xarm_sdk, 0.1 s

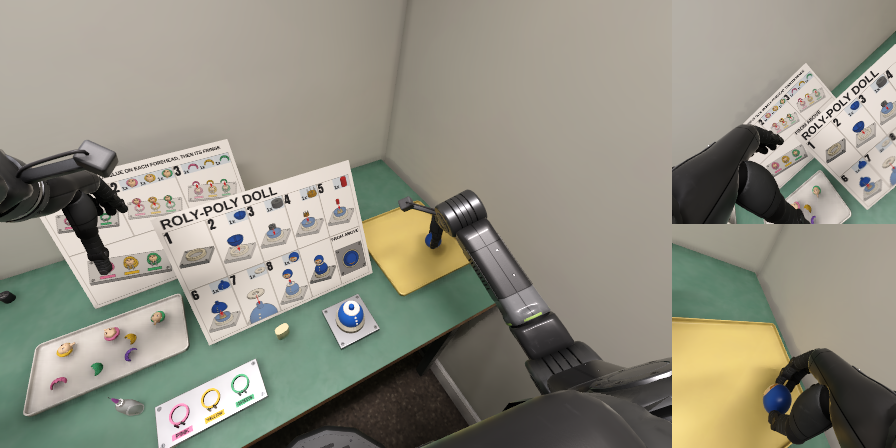R 457 -422 81, 0 0 -100, 78 -63 0, 31, tips 15 24 124, 24 70 125, 6 70 125, -10 42 56, -22 42 51. L 440 195 342, 0 0 -100, -100 0 0, 96, tips 15 12 123, 21 -106 124, 4 -106 125, -13 -107 122, -28 -104 102. Base. Camera 67 -25 674, 64 -21 -74, -32 -95 0
right.set_servo_cartesian([457.0, -421.8, 80.8, 179.9, 0.1, 51.3])
right.set_gripper_position(274)
right.move_thumb(14.8, 24.0, 124.0)
right.move_index(24.2, 70.4, 125.3)
right.move_middle(6.1, 69.6, 124.8)
right.move_ring(-9.8, 42.2, 56.1)
right.move_little(-22.0, 42.0, 50.9)
left.set_servo_cartesian([439.9, 195.3, 342.1, 179.9, 0.1, -90.0])
left.set_gripper_position(850)
left.move_thumb(15.0, 12.0, 123.1)
left.move_index(21.1, -105.6, 124.2)
left.move_middle(4.0, -106.2, 125.3)
left.move_ring(-12.6, -106.9, 121.5)
left.move_little(-28.2, -104.4, 102.2)
base.move(0.0, 0.0, 0.0)

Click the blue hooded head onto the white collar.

right.set_servo_cartesian([445.4, -395.8, 85.8, 179.9, 0.1, 67.8])
right.set_gripper_position(146)
right.move_thumb(17.3, 47.1, 117.7)
right.move_index(22.5, 57.2, 122.1)
right.move_middle(5.8, 59.1, 121.4)
right.move_ring(-9.9, 42.0, 56.3)
right.move_little(-21.5, 41.6, 51.1)
base.move(0.1, 0.1, 0.0)
